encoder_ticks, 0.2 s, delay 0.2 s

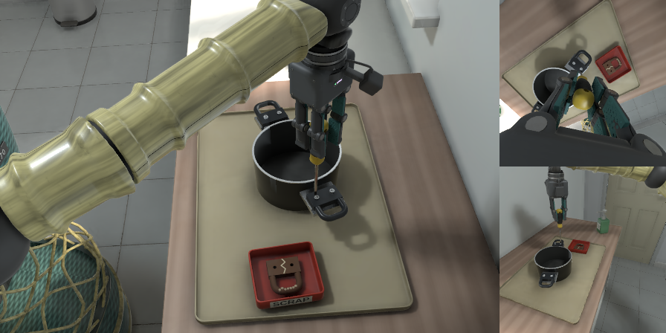R joints 118 25 78 77 114 96 -94, 833 -68 239, 1 -1 -100, -59 -81 0, 27. Torso joints 434. Camera 845 -688 836, -13 67 -73, 99 14 -5
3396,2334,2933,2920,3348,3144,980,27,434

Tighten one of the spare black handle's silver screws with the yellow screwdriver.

3360,2334,2989,2910,3308,3174,443,18,434
